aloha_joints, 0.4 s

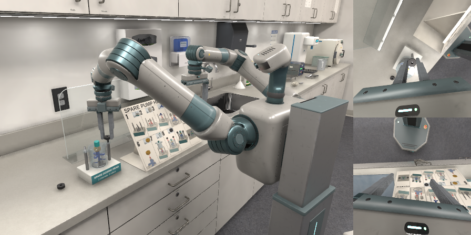R joints 116 6 -79 101 -62 98 -81, 434 79 235, 0 0 -100, 0 100 0, 128. L joints -18 135 6 100 131 -70 154, 518 500 162, 0 0 -100, -62 -79 0, 27. Torso joints 635. Base. Camera -479 891 615, 75 -57 -34, -61 -79 0
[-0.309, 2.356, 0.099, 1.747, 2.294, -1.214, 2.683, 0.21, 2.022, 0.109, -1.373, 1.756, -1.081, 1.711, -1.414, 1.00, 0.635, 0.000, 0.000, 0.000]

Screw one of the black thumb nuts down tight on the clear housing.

[-0.317, 2.353, 0.097, 1.754, 2.287, -1.200, 2.688, 0.14, 2.021, 0.108, -1.374, 1.753, -1.081, 1.712, -1.416, 1.00, 0.635, 0.000, 0.000, 0.000]
